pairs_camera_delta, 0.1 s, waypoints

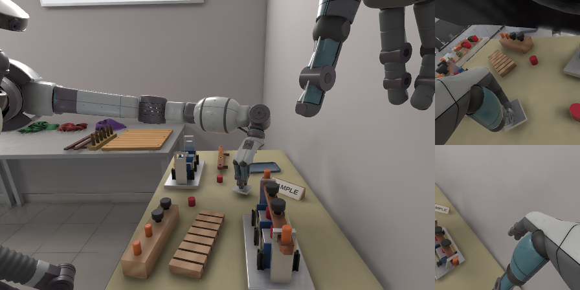R 154 -53 243, 2 95 32, 93 -14 35, 119, tips 21 -14 152, 30 130 154, 6 130 155. L 95 139 855, 2 95 32, 44 -30 85, 0, tips 22 -45 153, 24 -72 155, 9 -54 85. Base. Camera 461, -2 -95 -32

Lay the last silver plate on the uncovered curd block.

R: position x=-1 y=-1 z=+0 rotation rx=+0.1 ry=+0.0 rz=-0.1 thumb thumb_x=+0 thumb_y=+0 thumb_z=+0 index index_x=+0 index_y=+0 index_z=+0 middle middle_x=+0 middle_y=+0 middle_z=+0 | L: position x=-5 y=-25 z=-6 rotation rx=-0.2 ry=-0.1 rz=+0.0 grip=+1 thumb thumb_x=+1 thumb_y=-11 thumb_z=-3 index index_x=+2 index_y=+10 index_z=-4 middle middle_x=+0 middle_y=+0 middle_z=-1 | base forward=+0 left=+0 turn_left=+0.0
